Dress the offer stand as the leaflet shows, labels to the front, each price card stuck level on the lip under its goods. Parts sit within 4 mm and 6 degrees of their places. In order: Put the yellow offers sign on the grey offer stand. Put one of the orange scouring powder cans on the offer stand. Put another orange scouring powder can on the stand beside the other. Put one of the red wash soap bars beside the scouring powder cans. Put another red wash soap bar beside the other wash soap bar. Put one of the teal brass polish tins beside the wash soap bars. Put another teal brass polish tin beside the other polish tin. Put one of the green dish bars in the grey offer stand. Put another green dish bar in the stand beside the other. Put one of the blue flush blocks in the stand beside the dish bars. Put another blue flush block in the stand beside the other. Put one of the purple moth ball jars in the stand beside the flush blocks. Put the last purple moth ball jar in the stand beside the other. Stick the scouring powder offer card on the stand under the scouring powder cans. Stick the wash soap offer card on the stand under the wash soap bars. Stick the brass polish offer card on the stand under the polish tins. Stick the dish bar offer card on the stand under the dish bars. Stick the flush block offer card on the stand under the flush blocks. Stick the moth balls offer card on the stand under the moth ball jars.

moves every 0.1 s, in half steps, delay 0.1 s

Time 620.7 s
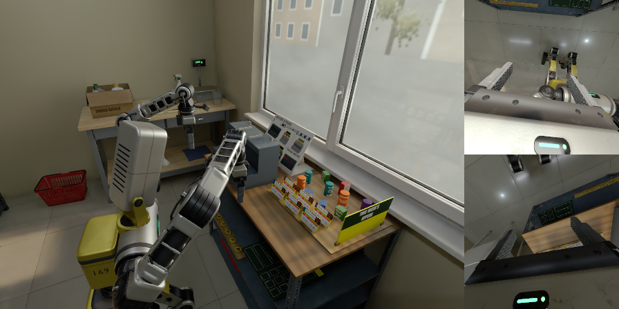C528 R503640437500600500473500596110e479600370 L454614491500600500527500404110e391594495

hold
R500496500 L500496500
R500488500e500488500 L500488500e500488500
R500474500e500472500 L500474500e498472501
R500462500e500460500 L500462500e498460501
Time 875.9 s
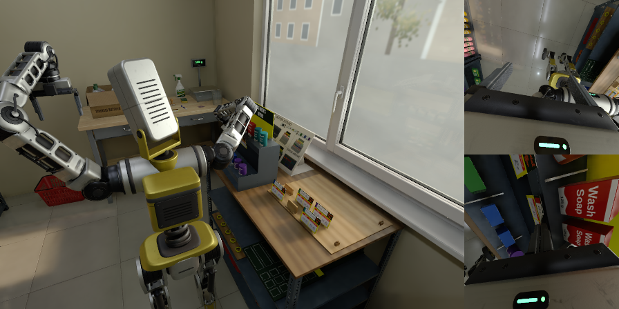C528 R512656600554581523575441531000e515587529 L347575462500600500591500542110e353555399

hold
hold
R488500495
R480500492
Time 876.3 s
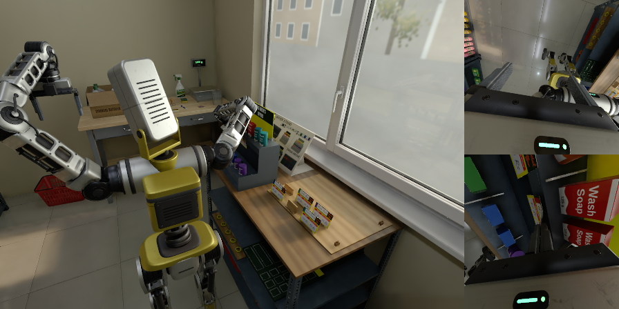C528 R511657600554581523575441531000e515587529 L347575462500600500591500542110e353555399

R486500494
R495500498
hold
R500500500
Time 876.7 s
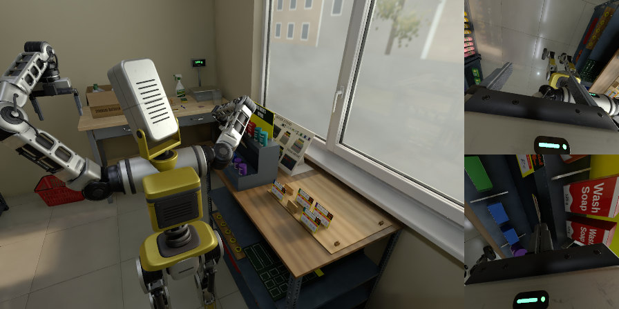C528 R509656599554581523575441531000e514586529 L347575462500600500591500542110e353555399

R500500500500498500500
R504502503508494503500
R508502503513490505500
R510502502511492504500
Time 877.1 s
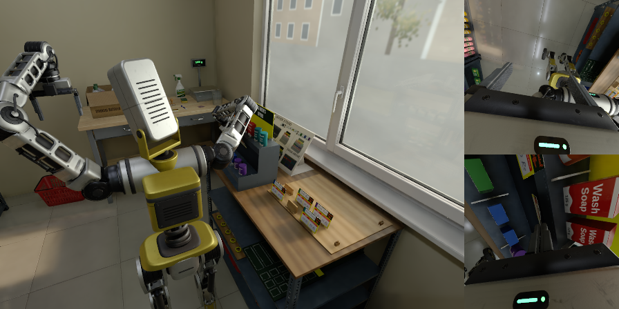C528 R509657600553580527574441531000e516586528 L347575462500600500591500542110e353555399

R509500505506494504500
R510500506
R512500505
R511500504
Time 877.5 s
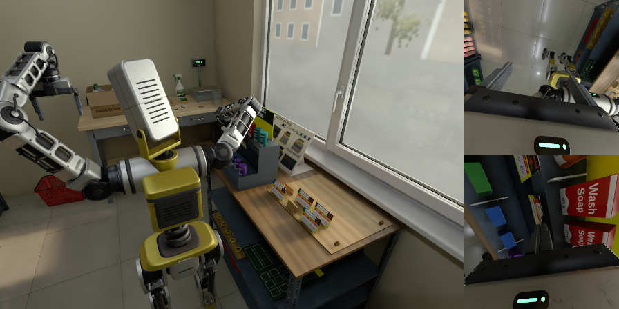C528 R511657600550580533574441531000e520586526 L347575462500600500591500542110e353555399

R508500503
hold
R505500502
hold
hold
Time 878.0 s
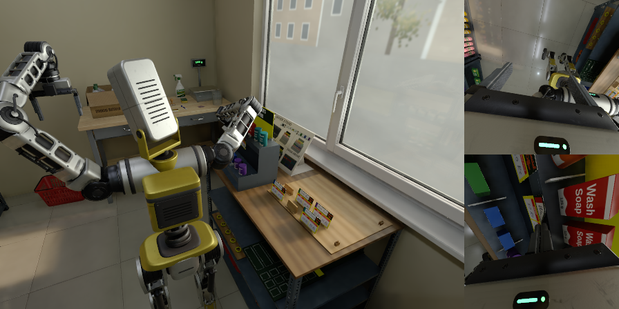C528 R512657601549581532575442532000e521586526 L346575462500600500591500542110e353555399

R503502501e503506501
R499502498
R496502497
R495500498
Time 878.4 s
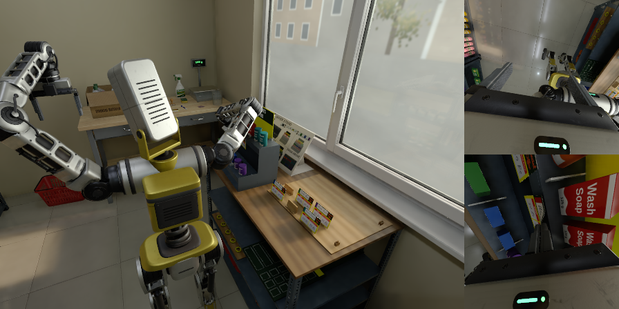C528 R512657601550581533575441531000e521587526 L347575462500600500591500542110e353555399

hold
hold
hold
R488500495
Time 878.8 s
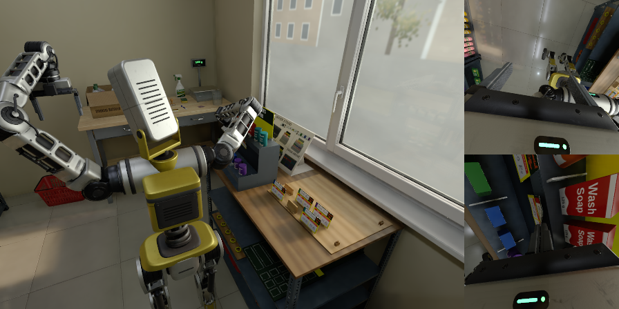C528 R512657600550580533574441531000e521587526 L347575462500600500591500542110e353555399

R480500492
R486498494
R495500498
hold
